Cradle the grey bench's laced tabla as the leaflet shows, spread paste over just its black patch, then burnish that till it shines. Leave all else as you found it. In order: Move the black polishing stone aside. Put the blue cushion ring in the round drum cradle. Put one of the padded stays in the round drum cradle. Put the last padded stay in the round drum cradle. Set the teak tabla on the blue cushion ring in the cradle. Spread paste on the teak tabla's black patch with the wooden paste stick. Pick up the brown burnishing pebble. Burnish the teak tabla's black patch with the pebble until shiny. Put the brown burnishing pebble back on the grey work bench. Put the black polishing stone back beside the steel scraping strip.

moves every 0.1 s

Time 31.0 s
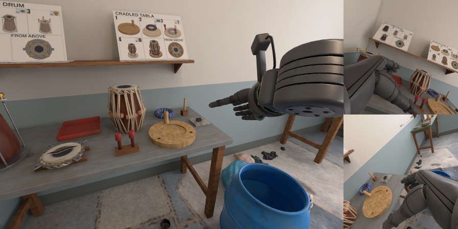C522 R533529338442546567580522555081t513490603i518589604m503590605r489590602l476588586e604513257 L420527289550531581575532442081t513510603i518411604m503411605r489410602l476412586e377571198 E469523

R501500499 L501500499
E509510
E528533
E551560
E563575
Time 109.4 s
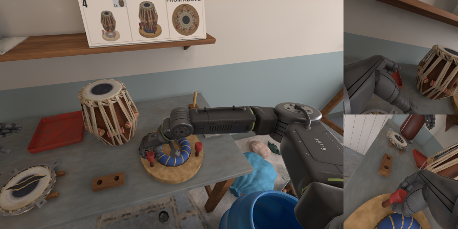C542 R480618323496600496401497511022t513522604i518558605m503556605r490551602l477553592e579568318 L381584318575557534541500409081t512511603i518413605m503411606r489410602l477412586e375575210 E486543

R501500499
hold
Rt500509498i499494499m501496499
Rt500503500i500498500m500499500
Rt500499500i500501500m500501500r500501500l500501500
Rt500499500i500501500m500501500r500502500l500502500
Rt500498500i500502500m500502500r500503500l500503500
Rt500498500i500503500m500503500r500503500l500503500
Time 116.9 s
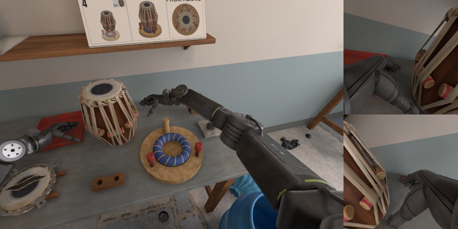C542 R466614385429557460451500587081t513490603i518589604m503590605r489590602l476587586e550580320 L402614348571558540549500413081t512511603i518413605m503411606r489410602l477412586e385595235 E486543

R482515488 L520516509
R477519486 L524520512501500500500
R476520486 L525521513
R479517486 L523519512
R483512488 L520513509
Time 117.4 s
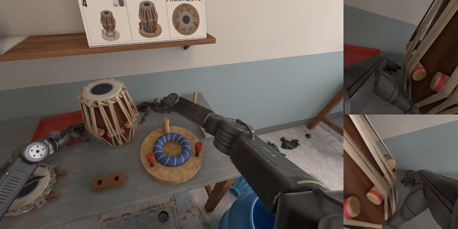C542 R457622379429557460451500587081t513490603i518589604m503590605r489590602l476587586e544583318 L411622354572557540548500413081t512511603i518413605m503411606r489410602l477412586e390600240 E486543

R486507490 L517507507
R488503492 L515502506
R489501492 L513500506
R489499492 L514500506i501497499
R489499492 L515501507
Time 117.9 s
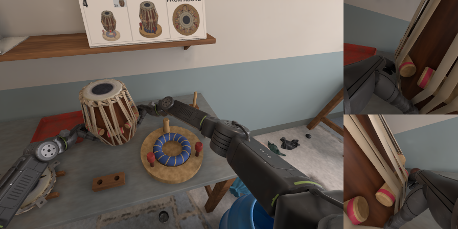C542 R452623377428557460452500588081t510488602i515593602m503590605r489590602l476587586e542585318 L415623356571557541550501413081t511512603i515411604m503411606r489410602l477412586e393603243 E486543

R491499492i502496502 L513501506i503498499
R493499493t505502501i503493503 L511501504t503498501
Rt507504502i505491504 Li506500501
Rt508505502i506489504 Lt505495502i505503501
R495499494t509506503i506488505 L508499500500501500500t506494503i505503502
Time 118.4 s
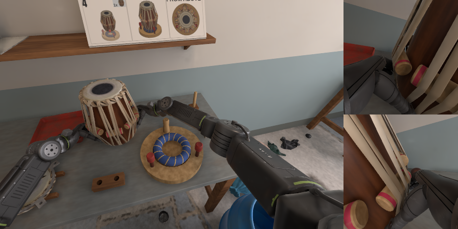C542 R451623376429557460452501588081t508486601i514595601m503590605r489590602l476587586e542584318 L416623357571557541550500413081t509514602i514407602m503411606r489410602l477412586e394603243 E486543

Rt510507503i506487505 Lt507493503i505505502
Rt510508503i505486505 Lt508493503i506506503
Rt510509503i505485505 Lt509492503i506507503
Rt511510503i506484505 L507499502t510491504i507508504
R493498493t512512504i506483506 L508499502t510491504i507509504
R492497492t512513504i506482506 L509498503t511490504i507510504
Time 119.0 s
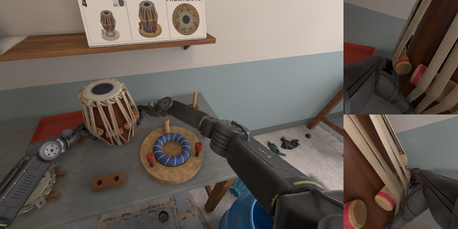C542 R451624377429558460452501588081t509485601i515594602m503590605r489590602l476587586e542584317 L416624357571557541550500414081t509514602i515407602m503411606r489410602l477412586e394603243 E486543

R491492492t513514504i506480506 L510493503t511489504i507511504
R491487492t513515505i506480506 L511488503t512488504i508511504
R491481492t515515504i507479506 L510482503t513487504i508512504
R492476492t517516505i509478506 L510476502t515486505i510513505
R493471491t519515505e502484505 L510471501t518486505i511514505
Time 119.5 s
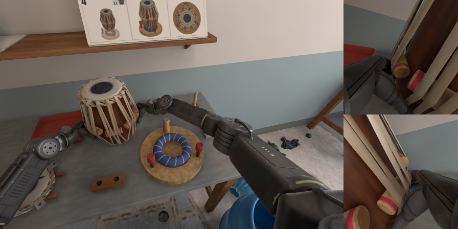C542 R451620376428558461453501588081t505485601i513594602m503590605r489590602l476587586e545583317 L417620356571558541551499414081t505513601i513406602m503410606r489410602l477412586e394602242 E486543

R494470489t521515505i510478506 L510470499t520485505i512515506
R494471490t523516505i510478507 L509473499t522485505i512516506
R494475491t524516504i511478506 L509476500t522484505i512517506
R493481492t525516504i510478506 L509482501t522482505i510517505
R493486491t526516504 Lt523482505i510518506
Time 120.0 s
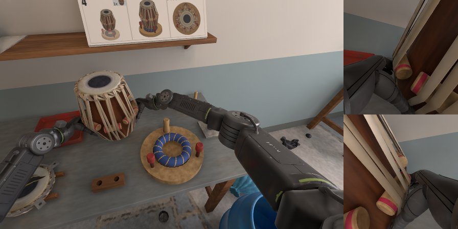C542 R452614376428558461453500588081t506484600i515594602m503590605r489590602l476587586e548578319 L417613356571558541550499414081t508515601i515408603m503411606r489410602l477412586e392600242 E486543

Ri510478506 L510490501t524480504i510518505
Rt526517504 Li511518505
Ri511478506 Lt524478504i511520505
Rt526517504 Lt525478504
R493490489500499501500i511478506 L511490500t525477504i511521506
R498486485i512478505 L516486498501502500500i511522506
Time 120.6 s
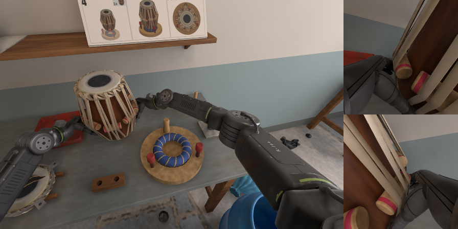C542 R452613376428558461453500588081t507484601i516594602m503590605r489590602l476587586e548578319 L417613356571558541550500413081t509514602i516407603m503411606r489410602l477412586e392600242 E486543

R504480480500500501500t526518504 L522481494501503499500t526476504i511523506
R511474475500501501500 L529475490502504499500t526475504i510523506e499497504
R515471472500501501500i512479505 L533472487502505499500t527474504
R517469469500501501500t527518504 L535470485502506499500i509524506
R518469469499501501500 L536470485501506499500t528473503i509525505
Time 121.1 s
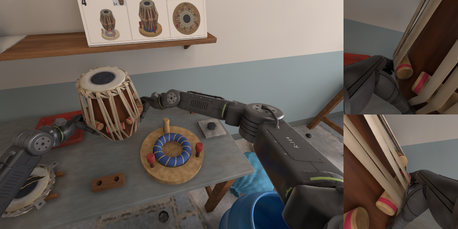C542 R459608371427558464456500590081t507484601i518595602m503590605r489590602l476587586e563571320 L422607352572558539548500412081t509514601i517408603m503411606r489410602l477412586e390599240 E486543

R518470469499501501500t527519504 L536471486501506499500
R519471470500501501500 L538472486501505499500t528472503i509525505
R520472471500501501500e527471495 L540473486501505499500i509525505
R521474472500501501500e528472492 L541474487501506499500t528470504
R523475473500501501500t527520504e526475491 L542477488501506499500
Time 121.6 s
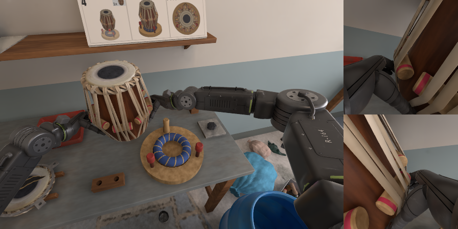C542 R471599362425558468461500592081t508484601i518595602m503590605r489590602l476587586e579558318 L433598346573558535543500410081t510516601i518410604m503411606r489410602l477412586e390598240 E486543

R524477474500502501500e527480488 L543479489501506499500t529469504
R524479474500502501500 L544481489500506499500i508525505
R525481475500502501500t527520504 L545481490500506499500t528469504
R526483476500501501500 L546483490501506498500i508526505
R526484477500501501500t528520504 L547485491501506498500
